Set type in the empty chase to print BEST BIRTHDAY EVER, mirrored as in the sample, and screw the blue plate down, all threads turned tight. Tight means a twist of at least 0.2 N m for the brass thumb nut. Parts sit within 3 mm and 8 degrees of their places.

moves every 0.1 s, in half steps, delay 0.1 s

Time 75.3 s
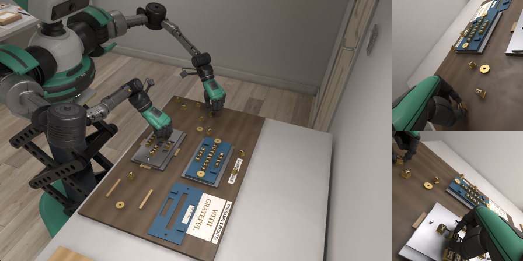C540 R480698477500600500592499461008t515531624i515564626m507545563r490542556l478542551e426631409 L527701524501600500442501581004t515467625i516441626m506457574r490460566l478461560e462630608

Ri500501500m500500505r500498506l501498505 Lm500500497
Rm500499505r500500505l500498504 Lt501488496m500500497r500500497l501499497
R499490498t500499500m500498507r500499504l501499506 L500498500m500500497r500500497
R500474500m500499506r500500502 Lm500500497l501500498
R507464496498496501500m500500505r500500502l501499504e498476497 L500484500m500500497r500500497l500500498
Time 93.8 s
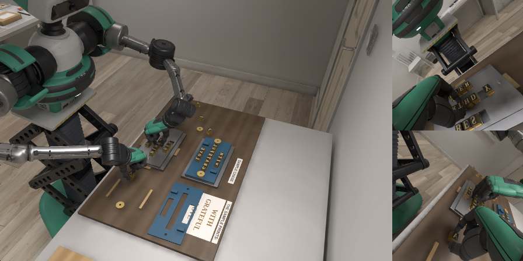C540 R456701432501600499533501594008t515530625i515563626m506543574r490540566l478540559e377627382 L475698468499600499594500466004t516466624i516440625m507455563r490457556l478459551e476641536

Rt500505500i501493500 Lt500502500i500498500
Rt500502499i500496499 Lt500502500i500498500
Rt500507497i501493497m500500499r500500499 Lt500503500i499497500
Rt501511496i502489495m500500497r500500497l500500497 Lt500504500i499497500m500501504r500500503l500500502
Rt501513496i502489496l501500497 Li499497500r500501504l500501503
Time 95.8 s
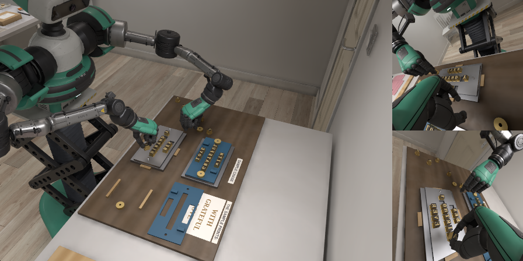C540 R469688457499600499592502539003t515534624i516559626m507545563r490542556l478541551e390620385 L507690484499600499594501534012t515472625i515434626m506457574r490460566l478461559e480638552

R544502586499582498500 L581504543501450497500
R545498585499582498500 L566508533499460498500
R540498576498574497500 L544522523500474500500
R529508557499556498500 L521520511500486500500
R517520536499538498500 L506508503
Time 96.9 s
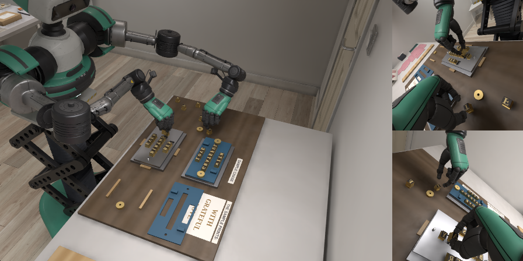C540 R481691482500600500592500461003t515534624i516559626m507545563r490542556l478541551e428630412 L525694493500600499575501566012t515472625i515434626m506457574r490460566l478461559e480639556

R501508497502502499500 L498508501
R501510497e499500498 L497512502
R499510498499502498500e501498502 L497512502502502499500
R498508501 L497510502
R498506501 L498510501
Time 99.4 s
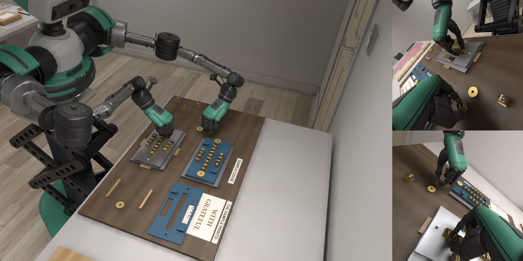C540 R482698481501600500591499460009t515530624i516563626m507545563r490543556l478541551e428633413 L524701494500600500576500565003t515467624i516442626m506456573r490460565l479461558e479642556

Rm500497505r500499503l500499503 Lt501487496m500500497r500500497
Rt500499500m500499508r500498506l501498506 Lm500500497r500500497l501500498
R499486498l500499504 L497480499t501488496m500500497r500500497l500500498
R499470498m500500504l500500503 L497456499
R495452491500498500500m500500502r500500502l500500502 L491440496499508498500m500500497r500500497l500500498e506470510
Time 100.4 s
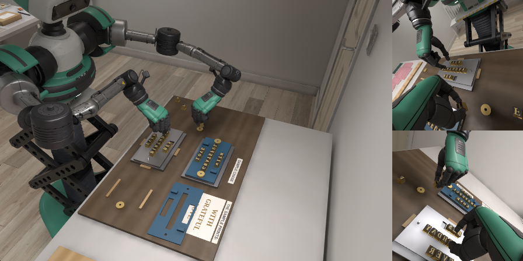C540 R477686470501600500594499466010t515529624i515565626m507543573r490541565l479540559e420627403 L512689488500600499593500537003t515467624i516442625m507456565r490459557l478460552e480636555

R445492372500480500500l500500501e347496414 L395498444500584500500m500499498r499499499l500499499
R445492372501478502500r500499501e332500432 L402500449500576500500
R446492374499478503500e325504452 L427508462501558502500
R448492373498478501500e328508476 L453520475501538502500r500498499
R452494384500480500500 L477520488501520502500
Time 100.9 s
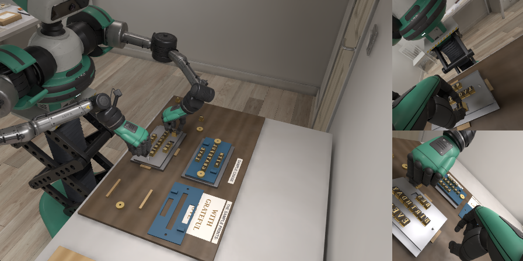C540 R463684436500600500599500485011t515529624i515565626m506544574r490540566l479539560e380626382 L488690475500600500596500472003t515467624i516442625m507455563r490459556l478458551e478636540

R460492401500484500500 L491508496
R472494428498488501500
R482496455498492501500 L501500502498500501500
R492498475
hold
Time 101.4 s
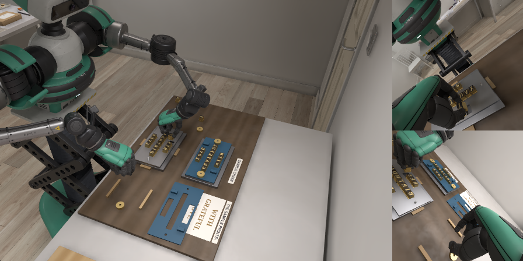C540 R455682415500600499600500497011t515529624i515565626m506544574r490540566l479540560e353628383 L486692474499600499594500466003t515467624i516442625m507455563r490457556l478458551e477637537

hold
hold
L500500500
L500504500502496499500
L500510500
L500512500499496498500t502488497
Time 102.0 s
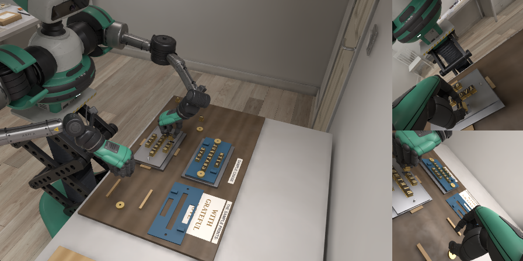C540 R455682414500600499600500497011t515529624i515565626m506544574r490540566l479540560e352628384 L487693474500600500595500468003t515467624i516442625m507455563r490457556l478458551e477637537

L500510500499498498500
L500510500
L498512501
L498512501
L500510500
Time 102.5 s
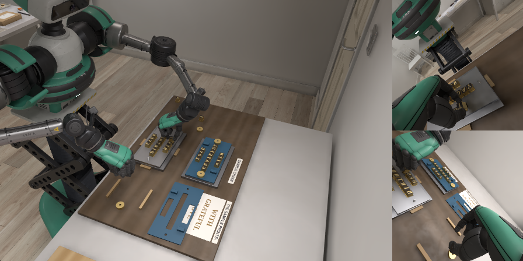C540 R455682414500600499600500497011t515529624i515565626m506544574r490540566l479540560e352628384 L486696474500600500595500469004t516467624i516442625m507455563r490457556l478458551e477639537

L500510500
L500510500
hold
hold
hold
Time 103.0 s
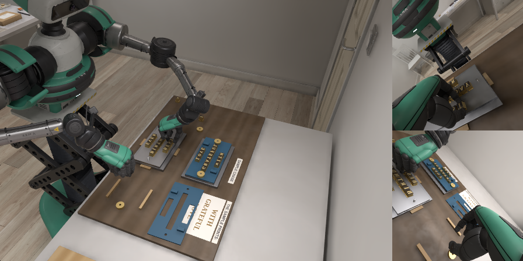C540 R455682414500600499600500497011t515529624i515565626m506544574r490540566l479540560e352628383 L487698474500600500595500469004t516467624i516442625m507455563r490457556l478458551e476640537

Lt501493498i501506498
Lt500499500i500501500
Lt500501500i500499500
Lt500502500i500499500
Lt500502500i500498500
Lt500503500i499498500
Lt500504500i499495500m500500502r500501502l500501501
Lt500502500m500501507r500502506l501502505
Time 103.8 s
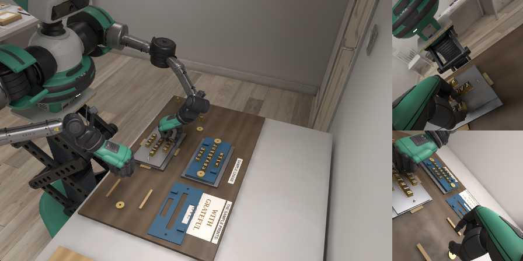C540 R455682414500600499600500497011t515529624i515565626m506544574r490540566l479540560e352628383 L487698474500600499595500469009t515470625i516438626m507455563r490457556l478458551e476640537

Lm500501505r500501505l500501504
Lm500503505r500501503l500501503
L500494500m500502504r500502504l500500502
L498484501
L498472501l501500502
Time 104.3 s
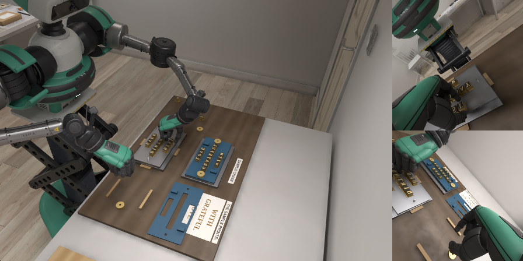C540 R455682414500600499600500497011t515529624i515565626m506544574r490540566l479540560e352628383 L487697474500600500595500469011t515472625i515434626m507458570r490460563l478460556e476640537

L500466500m500499502r500500502
L500470500l500500502
L500484500r500499501l500500502
Lm499499502r500499501
hold
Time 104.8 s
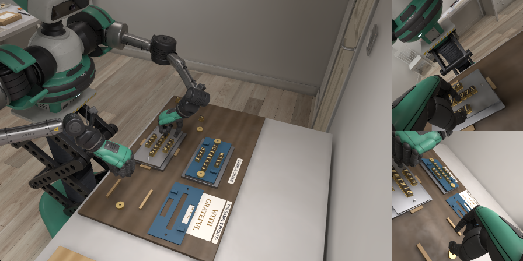C540 R455682414500600499600500497011t515529624i515565626m506544574r490540566l479540560e352628384 L487691474500600499595500469011t515472625i515434626m507457573r490460565l478460559e477638538

hold
hold
hold
L498500501
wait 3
L500500500t500501500i500499500
Lt499508501i499490501
Lt499522502i499476501
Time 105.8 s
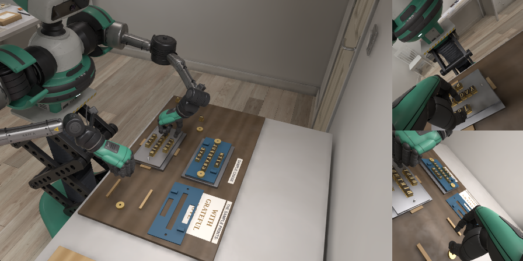C540 R455682414500600499600500497011t515529624i515565626m506544574r490540566l479540560e352628383 L486691474500600500595500469012t515472625i515434626m506457574r490460566l478460559e477638538

Lt500534500i500467499
Lt501532497i501472497
Lt501521496i501483496
hold
Li500497499
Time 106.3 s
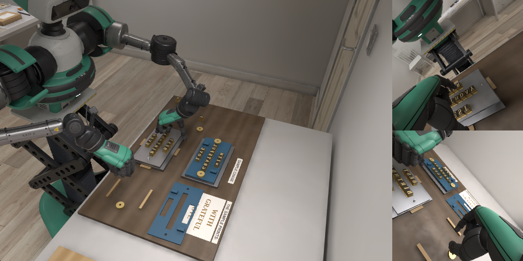C540 R455682414500600499600500497011t515529624i515565626m506544574r490540566l479540560e352628384 L486692474500600500595500469069t515510624i515397624m506457574r490460566l478460559e477638538

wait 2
Ri500501500
Rt499494502i499508501
Rt499480503i499522502
Rt500468500i500533499
Rt501467497i501531496
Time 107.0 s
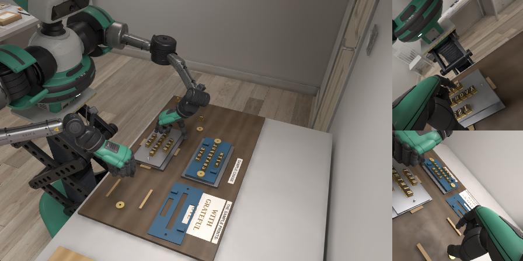C540 R455682414500600499600500497030t514517627i514580628m506544575r490540566l479540560e352628383 L486692474500600500595500469072t515512623i515395623m506457574r490460566l478460559e477638538

Rt501477496
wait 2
Ri500501500
hold
Rt500504501i500496501 Lt500495501i500504501
R509502495500494500500t500512502i500486502 L501500495500494500500t500489502i500513502
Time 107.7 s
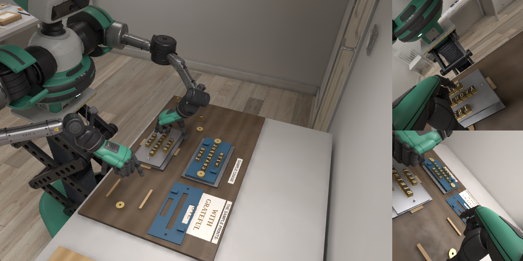C540 R455682414500600499600500497071t515488623i515606623m506544575r490540566l479540560e352628384 L486692474500600500595500469072t515512623i515395623m506457574r490460566l478460559e477638538

R520506486497488499500t500515501i500483498 L501500486500486500500t500485501i500518497
R542512468495478499500t500514497i500486494 L504502467501470502500t500487497i500515494e494498482
R565516452492464498500t500511491i500488486 L507504449501454502500t500489492i500512486e491498473
R588522436491452496500t500512484i501489485 L510504431498436501500t500489486i501511486e489504474
R602528426487444494500t500509485i501489489 L511504417498422501500t500490485i501510489e490508478
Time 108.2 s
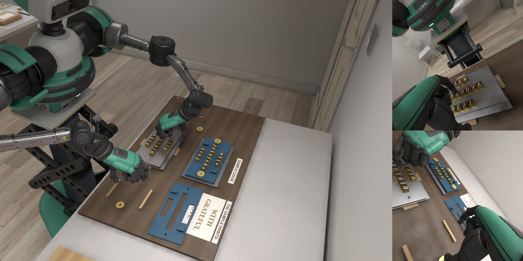C540 R463685408501600495599500514042t516507621i515584618m506544575r490540566l479540560e359628382 L487692467499600500599501489043t516494622i515416618m506457574r490460566l478460559e476638534

R608530420486440492500t501510490i501490495 L513506411498414501500t500489489i501510495e492508482
R607530418488438491500t501511496 L512506410498412501500t501488494i501506499e495508491
R601522424489444490500t501510499i500495500 L511504408497412499500t501490498i500505500e498506497
R590522433491450489500t500503499i500496500 L512506407497410499500t501497500i501504501e499506498
R570530449494460490500 L512504407496410500500i500503500e498502497
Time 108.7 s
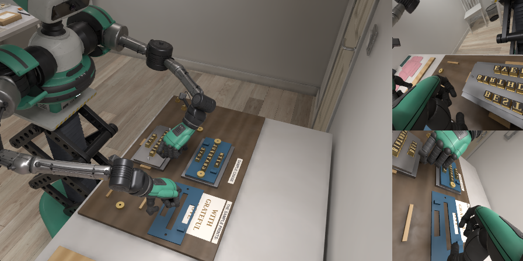C540 R491692388511599488579499562019t517523607i517570607m506544575r490540566l479540560e387630384 L490694444498600500579502561019t517477606i517430607m506457574r490460566l478460559e473639529

R544544469496474493500t500499500i500498500 L511504405495412499500t500501500e497494490
R522540482497486495500t500502500 L509504413496418498500t500497500
Rt501503500 L507502426496430498500t500500499i500502499
R501502497t500501500i500498500m500500499r500500499 L505514446496448498500t500497499i501504499m500500498r500500498l501500499
Rt501503499i501495498m501500497r500501498l500500498 L503534466496466498500t500500499i500501500m501500500r499500500l501501500
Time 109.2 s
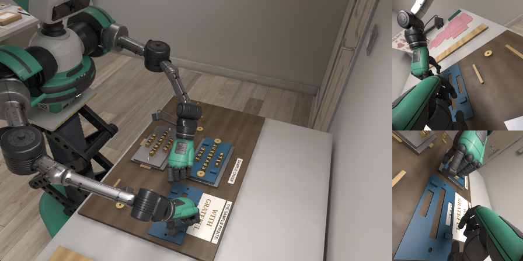C540 R502701380518598489563497578015t517525606i517568608m506544574r490540566l479540560e404638391 L494695421499600498516503599016t517475606i517433607m506457574r490460566l478460559e471638524

Rt500501500i500499500m501500500r500501500l500499500 L501536483496482498500t500497500i500502500m500500499r500500499
Ri500501500m500500501r500500501 L500518493t500499501i499498501m500500501r500500501
L502504499
L500500500500500500500
hold
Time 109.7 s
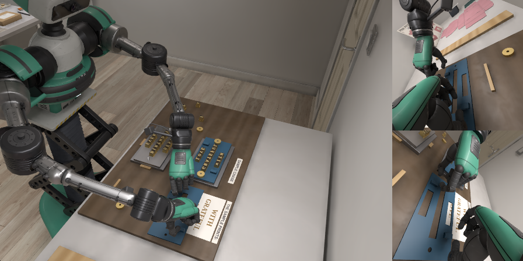C540 R502701380518598489563497577013t517527606i517567607m506543574r490540566l478539560e404638391 L494701416500600496500504600013t517473607i517433608m506457574r490460566l479461559e469640521

hold
R500506500 L500506500
R499518498 L500518500
R497524499 L499524498
R497524499 L499524498
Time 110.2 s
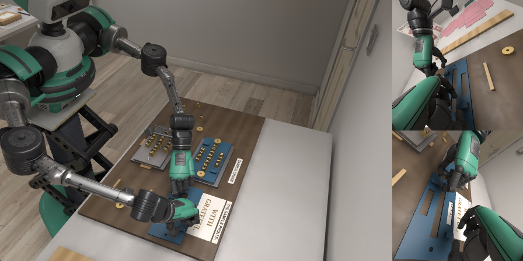C540 R502702380518598489563497577013t517527606i517567607m506543574r490540566l478539560e404639392 L494703416500600496500504600014t517473607i517433608m506457574r490460566l479461559e469641520

R500518500 L500518500
R500514500 L501514502
hold
R500502500 L500502500
hold
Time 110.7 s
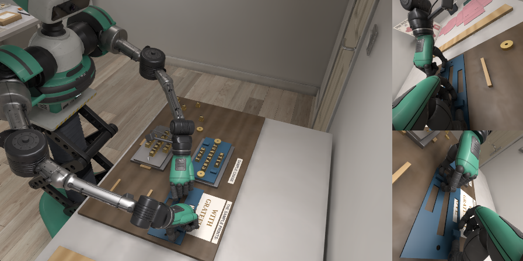C540 R502707379518598489563497577013t517527606i517567607m506543574r490540566l478538560e405641392 L494707416500600496500504600013t517473606i517433608m506457574r490460566l479461559e468643519

hold
L498500501t501499500i500501500
Rt500505500i500495500 Lt501495500i501505500
hold
Li500505500
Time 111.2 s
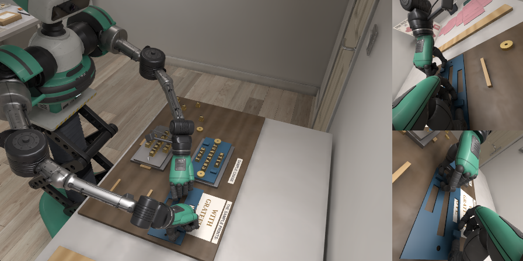C540 R502707380518598489563497577010t517529606i517565608m506543574r490540566l478539560e405641393 L494707416500600496500504600010t517470606i518435608m506457574r490460566l479461559e468643519

Ri501495500 Li501505500
Rt500501500i500495500 Li501505500
Rt500502500 Lt500498500i501505500
Rt501503500i500501500 Lt500497500i500500499
Rt500503500i500501500 Lt500496500
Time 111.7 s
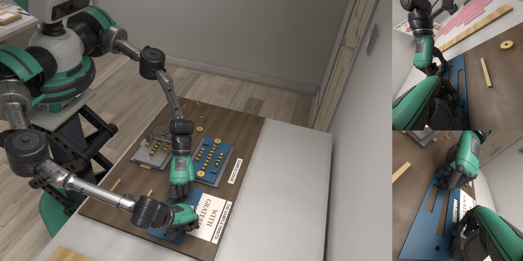C540 R502707380518598489563497577004t517533606i518560608m506543574r490540566l478539560e405641393 L494707416500600496500504600004t518467607i519441609m506457574r490460566l479461559e468643519

Rt500503500 Lt500499499i500504498
Rt500500499i500497499r500500499 Lt500497497i501508497m500500498r500500498l500499498
Rt501503498i501493497m500500498r500500497l501501498 Lt501494496i502511495m500500497r500500497l500500497
Rt501506496i502490495m500500497 Li502509496m500500497l501500497
R500494500t501507496m500500497r500500497l501501497 L500496500t501494497i501508496m500500497r500500497l501499497
R500486500t501508496i502491495m500500497r500500497l501500497 L498488501t501493497m500500497r500500497l501499498
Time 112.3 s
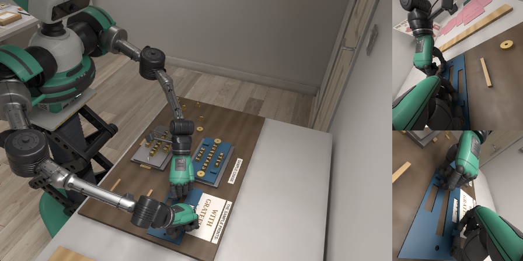C540 R502707380518598489563497577002t518534606i518559608m506544572r490540564l479539558e405641393 L494707416500600496500504600003t518467606i519441608m506457571r490460563l479461557e467643519

R500474500m500500497r500500497 L500474500t501492496i501509495m500500497l500500498
R500464500t501505498i501493497m500500497r500500497l500500498e497476495 L501464502m500500497r500500497l500500498
R498456501t501506497i501492496m500500497r500500497l500500498 L500456500i502510495m500500497l500500498
R498452501t500503499i500495498m500500497l500500498 L498454501m500500497r500499497l500499498
R496464505t500504498i500494497m500500497r500501497l500501498 L497462506
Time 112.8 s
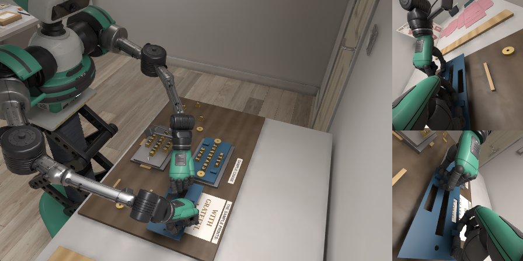C540 R502700380519598489563497577002t518534606i519559608m506544568r490540560l479540554e404637391 L494701416500600496500504600003t517467606i519441608m506457567r490460559l479460553e469640520

R496478514t500503499i500496498m500500497l500501498 L496476516m500499498l500499499
R492488533t501504498i501495497 L493490535m500499498r500499499l500499499
R484494551t501505498i501494497m500501498r499501499l500501499 L486496555
R478498573t501506497i501493496l500501499 L479498575i501509495m500499499l500499499e537480583
R473498588500502500500t501507497i502492496r500501499 L474498590r499499499
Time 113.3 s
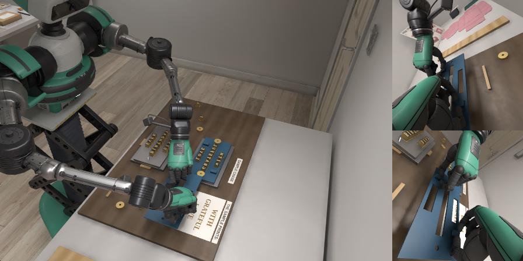C540 R500695386519598489563497577002t518534606i518559608m506544564r490541557l478541552e399634388 L493695422501600495500505600003t517467606i519441608m506456563r490459557l478459552e474636530

R471498596t501508496i502491495r500502499 L473498600
R471500601 L472500602501502502500i502510494r499499499
R471500601501502502500e484482493 L474498601r500499499
R470500599e490480494 L473500600e503484596
R470498599e495484499 L473500600e496482595
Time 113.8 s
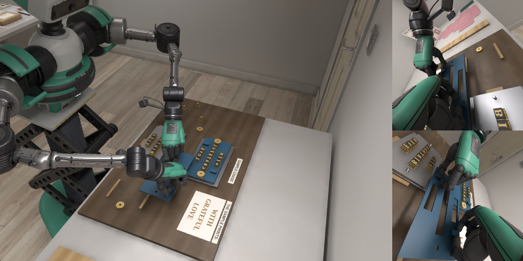C540 R493695411518598488564498577002t518535606i519559608m506545563r490543556l478541551e391631385 L486695447501600495501505600004t517466606i518441609m506455563r490458556l478458551e481632557

R470498599 L471498601
R471498601500502500500 L471498601503502501500
R473500600 L473500600t502493496i502509495
R474502590 L475502591t502492495i502510494
R478504576 L479504578t502492496
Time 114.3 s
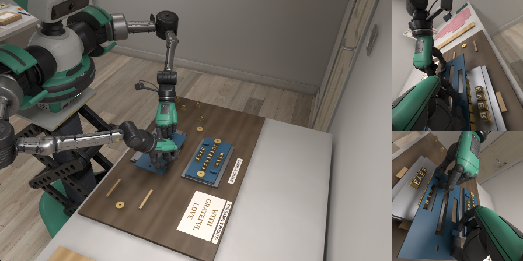C540 R486694437518598487565498576002t518535606i519559608m506545563r490543556l478541551e392628385 L478695474501600496502504600004t517466606i518441609m506455563r490457556l478458551e476629583

R482506557e521498508 L483506559t501495497i501507496
R487510538e515498505 L490510538t502494497i502508496
R495508519e508500502 L495508519500502500500t502493496i502509495
Re503500501 Lt502492496i502510494
R500500500
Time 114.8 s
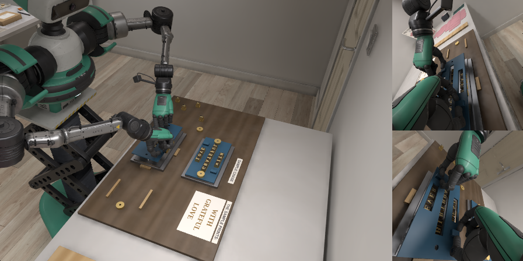C540 R482696451518598488565498576002t518535606i519559608m506545563r490543556l478541551e396627387 L475697488501600496503504600004t518466606i519441609m506455563r490457556l478458551e470630596

hold
L498500501
R502502499501500497500 L500502500501498497500
R504504500501500495500 L504504500501498495500
R503504498501500495500
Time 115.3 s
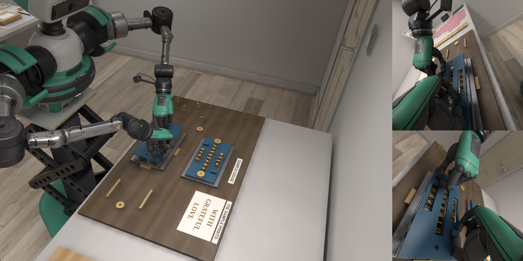C540 R482697451519597488565497576002t517535606i519559608m506545563r490543556l478541551e396627387 L475697488502600496503504600004t517466606i519441608m506455563r490457556l478458551e470630596

L502500499
L500498500499500498500
hold
hold
L500500500
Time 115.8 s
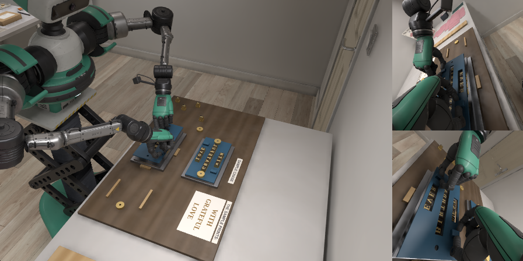C540 R483697451521597489565495576002t517535606i519559608m506545563r490543556l478541551e395628387 L475697488504600496503504600004t517466606i519441608m506455563r490457556l478458551e470630596

R500500500
R501502502 L498502501500498500500
R501504502 L498506501
R500506500 L500508500
R500508500 L500508500
R500510500 L500508500
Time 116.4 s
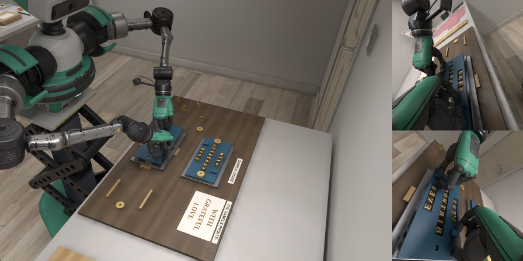C540 R483699451521597489565495576002t517535606i519559608m506545563r490543556l478541551e396629387 L475699488504600496502504600004t518466606i519441608m506455563r490457556l478458551e470631596

R498510501 L500508500e502496496
R497508499 L500510500
R498508501 L500510500
R500506500 L500506500
hold
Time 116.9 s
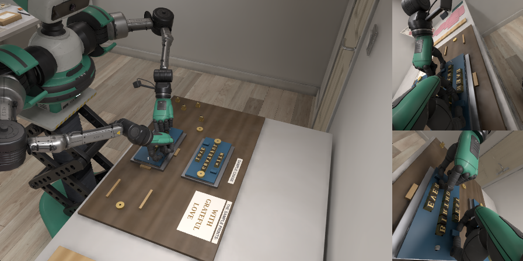C540 R483701451521597488565495576002t517535606i519559608m506545563r490543556l478541551e396630387 L475702487504600496502504600004t518467606i519441608m506455563r490457556l478458551e471631595

hold
Rt502507497
R498500501t501503499i501495498 Lt501496498i501505498
Rt500499500i500500501 Lt500501500i500499500
Ri500501500
Rt500498500i500502500 Lt500502500i500498500
Rt500497501i499503500 Lt500503501i500497500
Rt500496500i499504500 Lt500504500i500496500
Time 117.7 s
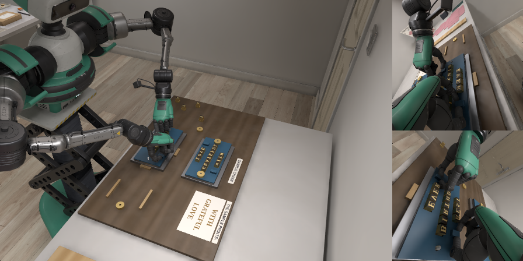C540 R483702451521597489565495576004t517533606i519560608m506545563r490543556l478541551e396630387 L475702488504600496502504600006t518468606i519440608m506455563r490457556l478458551e471631595

Ri499505500 Li499495500m500501503r500501502l500501502
Lm500500506r500501504l500501503
Rm500500501r500500501l500500501 Li499499499m500500506r500503505l501502506
Rm500499505r500498504l500500503 Lm500500506r500501506l500501504
R500494500m500500506r500499503l500499503 L500496500t500499500m500501505
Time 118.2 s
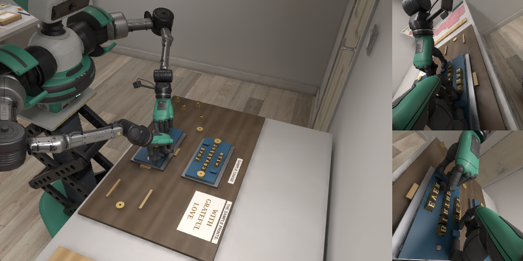C540 R483702451521597489565495576010t517529606i518565608m506545563r490543556l478541551e396630387 L475702487504600496502504600012t518472606i518435608m506455568r490459559l478459554e471631595

R500486500m500500506r500498506l501498505 L498488501m500500502r500500504l500500502
R500476500m500500506r500500504l500499503 L498476501m500500502r500500502
R500466500m500499505r500500504l500500503 L500466500m500500502r500500502
R500470500r500500502l500500502 L500472500m500500502l501500501
Ri500499499r500500502 L500486500r500500501
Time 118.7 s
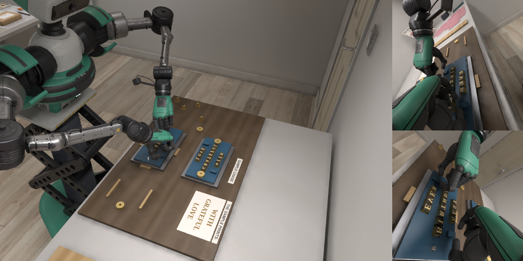C540 R483697451521597489565495576010t517529606i518566608m506544573r490541563l478540557e395629387 L475697488504600496502504600011t518471606i518435608m506456573r490460565l478460558e471630596

R500498500 Lm500500501
Rr500500502l501500501 Ll500501501
Rt500499500i500501500r500499501 Lt500501500i500499500
R495498491500496500500t500493501i499506500r500499501 L506498503500496500500t499507501i499494500
R489496481501488502500t500492502i499507500l500499501 L517494506500490500500t499508500i499493500
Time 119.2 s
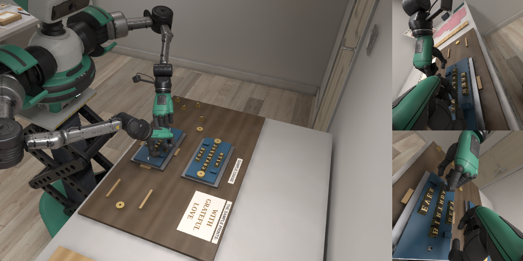C540 R483695451521597489565495576010t517529606i518565607m506543574r490541566l479540559e395628387 L475696488504600496502504600010t518471606i517435608m506456574r490460566l478461559e470629596

R478498462503476505500t499494501 L539494512501482502500
R466498443502464508500t499498499 L560498518501472502500
R456498426503452510500 L578500521499462503500
R447498406504440511500 L600500527498450501500
R438500390505428516500 L614502532498444501500e498496504
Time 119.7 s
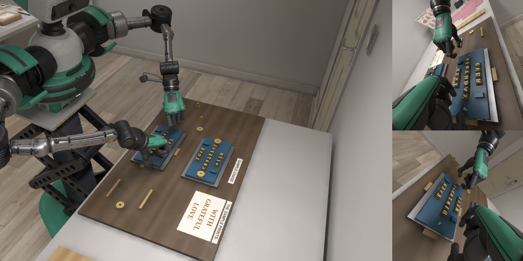C540 R476695440518598495543497590021t516522606i517572607m506543574r490540566l478539560e386629384 L488695491503600497481504598022t517478606i517428608m506456574r490460566l478461559e469629598

R432498385503422517500 L608510534498448501500
R432500385501422518500 L591520528500456500500
R438510395497430515500 L562528519500468500500
R447520415495442515500 L538528510500480500500
R463528441494460510500 L516516504
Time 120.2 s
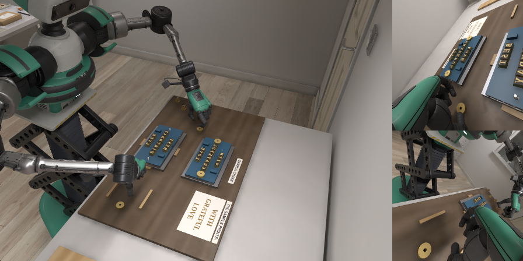C540 R459696411506600505480496598021t516522606i517572607m506543574r490540566l478539560e384632383 L513699499502600497442504582022t517479606i517428608m506456574r490460566l478461559e469630598

R476528463495474508500 L504506502
R488520484
hold
hold
R500500500 L499500498
